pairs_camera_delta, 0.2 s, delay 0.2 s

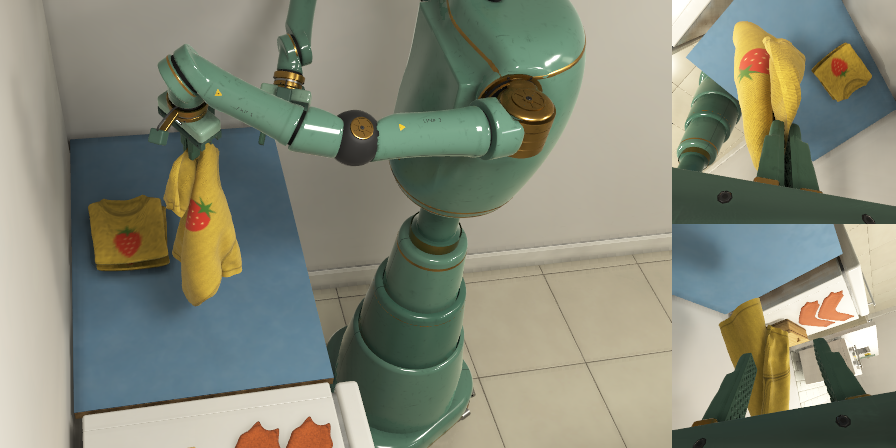R -130 -180 1859, -19 98 -5, 98 18 -4, 55. L -260 -132 1521, -10 52 85, -72 -63 29, 3. Base. Camera 1620, 10 -67 -73

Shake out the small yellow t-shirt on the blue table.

R: position x=-4 y=+31 z=+33 | L: position x=-5 y=+31 z=+34 rotation rx=+0.0 ry=-0.1 rz=+0.0 grip=-3 | base forward=+0 left=+0 turn_left=+0.0
